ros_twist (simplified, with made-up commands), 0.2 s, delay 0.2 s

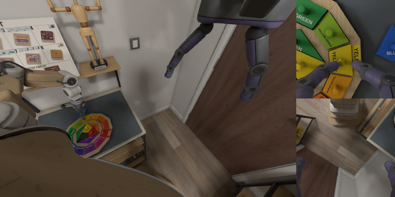R 283 25 530, -1 0 -100, 0 100 0, 126, tips 0 -74 146, 0 74 147. L 212 632 59, -13 11 -99, 56 83 2, 21, tips 0 19 146, 0 -18 147. Base. Camera 86 44 651, 61 33 -72, 48 -88 0

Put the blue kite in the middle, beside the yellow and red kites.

right_twist: {linear: {x: 0.003, y: -0.001, z: -0.001}, angular: {x: 0.00, y: 0.00, z: 0.00}}
right_gripper: {position: 0.126}
right_thumb: {thumb_x: 0.000, thumb_y: 0.000, thumb_z: 0.000}
right_index: {index_x: 0.000, index_y: 0.000, index_z: 0.000}
left_twist: {linear: {x: 0.077, y: 0.173, z: 0.004}, angular: {x: 0.69, y: 0.54, z: -1.33}}
left_gripper: {position: 0.032}
left_thumb: {thumb_x: 0.000, thumb_y: 0.000, thumb_z: 0.000}
left_index: {index_x: 0.000, index_y: 0.000, index_z: 0.000}
cmd_vel: {linear: {x: 0.000, y: 0.000}, angular: {z: 0.00}}
